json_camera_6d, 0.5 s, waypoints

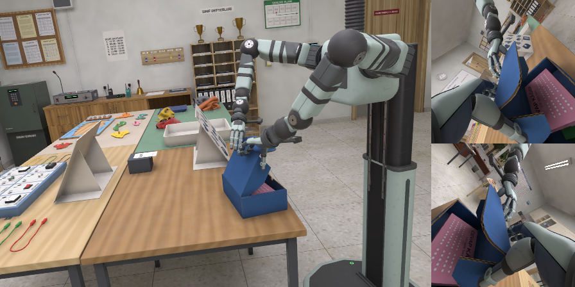R 90 20 1326, -7 100 -5, -15 -6 -99, 81, tips 12 -14 102, 18 89 104, 4 90 105, -11 90 102. L 130 59 1184, -19 87 46, 56 48 -67, 81, tips 11 12 103, 18 -88 105, 4 -90 105, -10 -90 102. Base. Camera 1355, -10 -96 -27
{"right": {"position": [0.090, 0.020, 1.326], "rotation": [0.986, 0.064, -0.153, -0.149, -0.062, -0.987], "gripper": 0.081, "thumb": [0.012, -0.014, 0.102], "index": [0.018, 0.089, 0.104], "middle": [0.004, 0.090, 0.105], "ring": [-0.011, 0.090, 0.102]}, "left": {"position": [0.130, 0.059, 1.184], "rotation": [0.803, -0.130, 0.581, 0.563, 0.483, -0.670], "gripper": 0.081, "thumb": [0.011, 0.012, 0.103], "index": [0.018, -0.088, 0.105], "middle": [0.004, -0.090, 0.105], "ring": [-0.010, -0.090, 0.102]}, "base": [0.000, 0.000, 0.000]}

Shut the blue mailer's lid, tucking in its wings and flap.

{"right": {"position": [0.130, 0.049, 1.346], "rotation": [0.929, 0.365, -0.062, 0.005, -0.180, -0.984], "gripper": 0.081, "thumb": [0.014, -0.008, 0.104], "index": [0.018, 0.089, 0.104], "middle": [0.004, 0.090, 0.104], "ring": [-0.011, 0.090, 0.102]}, "left": {"position": [0.172, 0.087, 1.199], "rotation": [0.757, 0.187, 0.626, 0.415, 0.601, -0.683], "gripper": 0.081, "thumb": [0.014, 0.008, 0.103], "index": [0.017, -0.090, 0.104], "middle": [0.004, -0.090, 0.105], "ring": [-0.010, -0.090, 0.102]}, "base": [0.000, 0.000, 0.000]}
